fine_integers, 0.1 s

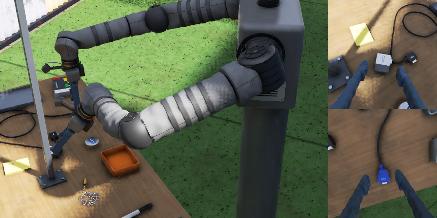R 700 -157 55, -1 0 -100, 39 -92 0, 60. L 688 100 61, 61 -5 -79, -9 -100 0, 68. Camera 120 1527 1186, 12 -82 -56, -99 -12 -3
69957,-15696,5526,-30799,-6179,92,6018,68756,10008,6075,29400,-1287,10125,6800

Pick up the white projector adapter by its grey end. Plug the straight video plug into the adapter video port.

69939,-15655,5445,-30811,-6174,17,6018,68758,9998,6102,29395,-1299,10116,6800
